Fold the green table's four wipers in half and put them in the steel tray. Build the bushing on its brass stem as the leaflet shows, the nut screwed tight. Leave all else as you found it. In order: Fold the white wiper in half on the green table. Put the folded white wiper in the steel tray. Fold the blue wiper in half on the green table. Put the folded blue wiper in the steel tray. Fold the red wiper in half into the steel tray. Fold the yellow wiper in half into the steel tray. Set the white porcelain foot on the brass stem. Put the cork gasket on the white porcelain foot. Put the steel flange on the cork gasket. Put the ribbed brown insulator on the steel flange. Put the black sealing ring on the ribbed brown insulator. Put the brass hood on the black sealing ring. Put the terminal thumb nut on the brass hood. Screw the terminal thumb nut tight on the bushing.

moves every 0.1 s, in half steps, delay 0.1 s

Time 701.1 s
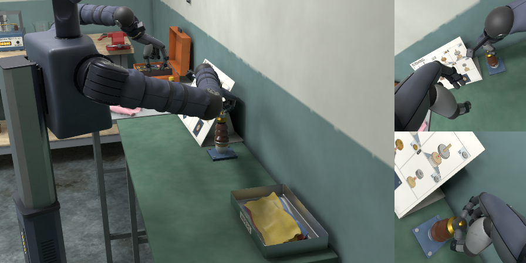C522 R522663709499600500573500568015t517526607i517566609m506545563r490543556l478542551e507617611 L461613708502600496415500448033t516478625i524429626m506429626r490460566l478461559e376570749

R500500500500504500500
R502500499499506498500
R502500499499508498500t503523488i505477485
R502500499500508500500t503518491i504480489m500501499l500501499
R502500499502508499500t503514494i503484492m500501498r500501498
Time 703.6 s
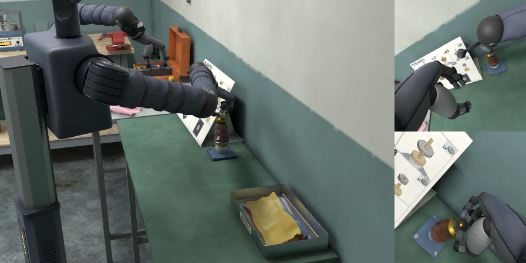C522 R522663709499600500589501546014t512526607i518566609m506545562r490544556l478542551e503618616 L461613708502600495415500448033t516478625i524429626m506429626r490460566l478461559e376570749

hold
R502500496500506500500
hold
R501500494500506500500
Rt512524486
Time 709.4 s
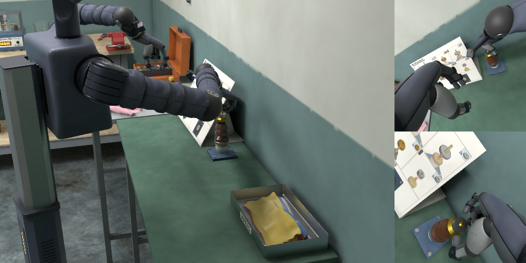C522 R522663709500600500572500570032t516515608i516579609m506544574r490540566l478539559e506618611 L461613708502600496415500448033t516478625i524429626m506429626r490460566l478461559e376570749

Rt500504499i500496499
R499502498t501505499i501495499
R499504498
R500504497t501503499i501495500
R500504497t500504499
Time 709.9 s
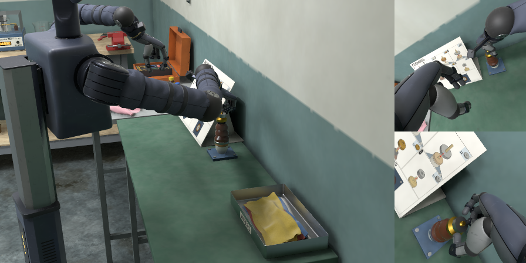C522 R522664709500600500572500570025t517519607i516575608m506544574r490540566l478539559e506618611 L461613708502600496415500448033t516478625i524429626m506429626r490460566l478461559e376570749

R499504496t499500500i500499500
Rt500502500i500498499m500500499r500500499
R499502498i500499500m500500501r500499500
Rt500499500i500498500m500499500r500499500l501500500
R500502500t500502499i500496499m500500499r500500499l501500499
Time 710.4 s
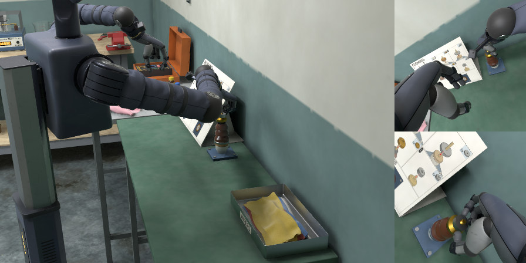C522 R522664709500600500572500570020t517522606i517571607m506544574r490540566l478539559e506619610 L461613708502600496415500448033t516478625i524429626m506429626r490460566l478461559e376570749

Rt500501500i500501500m499500500r500501500l501500500
Ri500501500m500500501
R499498498500498500500t501503500i500501500m500500501r500500501
Rt501504500
Rt501505500
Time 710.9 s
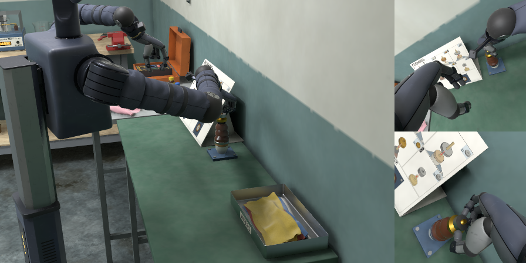C522 R522665709500600500571500570018t517524606i517571607m506543574r490540566l479539559e506619610 L461613708502600496415500448033t516478625i524429626m506429626r490460566l478461559e376570749

R500500500
Rt500499500
Rt500506497i501492497m500500498r500500499l500500499
Rt501513494i503485494m500500497r500500497l500500497
Rt501515494i503485494m500500497
Rt501516494i502485494m500500497r500500497
Rt501518492i502483492m500500497r500500497l501501498
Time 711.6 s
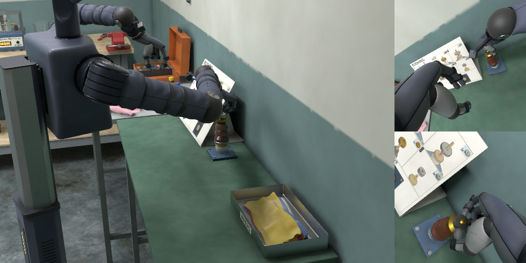C522 R522665708500600500571500570014t518527606i518568607m506544571r490540563l479539557e507619610 L461613708502600496415500448033t516478625i524429626m506429626r490460566l478461559e376570749

Rt502520490i504481490m500500497l501501498
Rt502521490m500500497r500500497l500501498
Rt502523489i504479489m500500497r500500497l500500498
R498500504500500500500m500500497l500500498
R496502505500502500500i500478488m500500497r500501497l500500498
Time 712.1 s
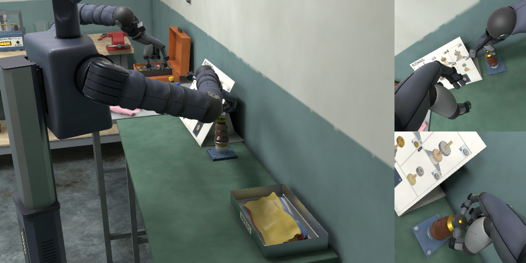C522 R522664708500600500572500570014t520527607i522569608m506544567r490540559l479540554e507619610 L461613708502600496414500448033t516478625i524429626m506429626r490460566l478461559e376570749

R495502503500504500500
R495502503500506500500m500501498l500501498
R500502500500508500500
R500502500500508500500t504523488r499501499
R502502499499508498500
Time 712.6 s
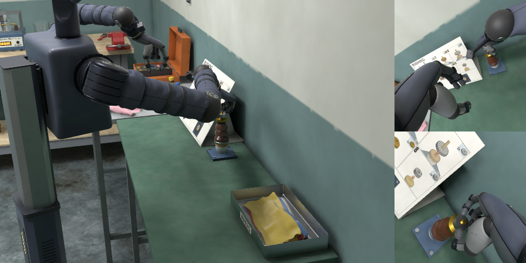C522 R522664709500600500576500565014t516528607i519568608m506545564r491541557l478541551e506619611 L461613708502600496415500448033t516478625i524429626m506429626r490460566l478461559e376570749

R502502499499508498500
R500502500500510500500t506523488m500500499r500502499e499494506
R500502500500510500500
R502502499500508500500
R500502500500508500500
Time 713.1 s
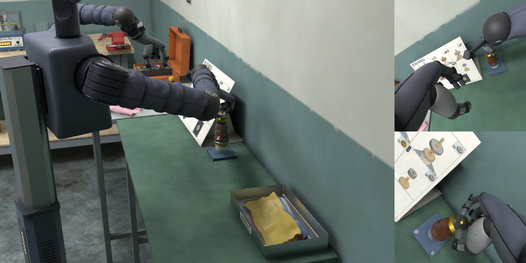C522 R522664709500600500582500558014t515528607i520568608m506545563r490543556l478541551e505618613 L461613708502600496415500448033t516478625i524429626m506429626r490460566l478461559e376570749

R500502500500510500500
R500500500500510500500
R500500500500510500500
R500502500500510500500
R502502499500510500500t509523488
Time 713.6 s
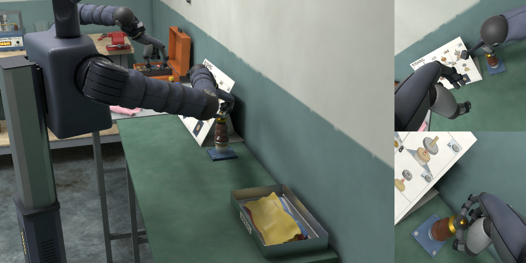C522 R522664709500600500586500551013t514528607i520568608m506545562r490543556l478541551e504619614 L461613708502600496415500448033t516478625i524429626m506429626r490460566l478461559e376570749

R502500499500510500500
R502500499500512500500
hold
R500502500500506500500
R500502500500506500500t511523487
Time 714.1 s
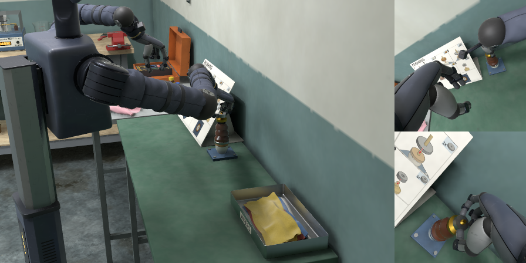C522 R522664709500600500589500545013t513528607i521567608m506545562r490543556l478541551e503619616 L461613708502600496415500448033t516478625i524429626m506429626r490460566l478461559e376570749

hold
R502500499498506501500
hold
R500500500500506500500
hold
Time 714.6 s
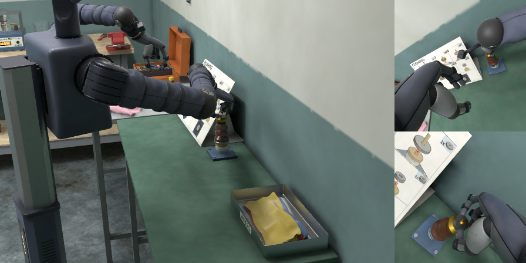C522 R522664708500600500590500543013t514528607i521567608m506545562r490543556l478541551e502619616 L461613708502600496415500448033t516478625i524429626m506429626r490460566l478461559e376570749

R500500500500506500500
R500500500500506500500t512523487
R500500500500506500500
R500500500500506500500
R500502500500510500500e499492508
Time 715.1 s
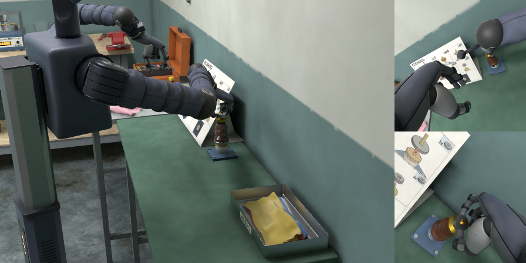C522 R522664708500600500591500540013t514528607i521568608m506545562r490543556l478541551e502619617 L461613708502600496415500448033t516478625i524429626m506429626r490460566l478461559e376570749

R500502500500512500500e500488510
hold
R500500500498506501500
hold
hold
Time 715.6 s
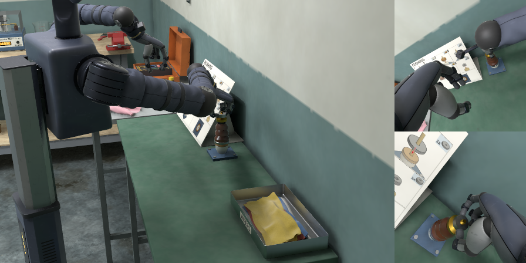C522 R522664709500600500593500537013t514528607i521568608m506545562r490543556l478541551e502617618 L461613708502600496415500448033t516478625i524429626m506429626r490460566l478461559e376570749

R500502500500508500500
R500502500500512500500e497490510
R500502500500514500500
R500502500500514500500e498486511
R500502500500514500500
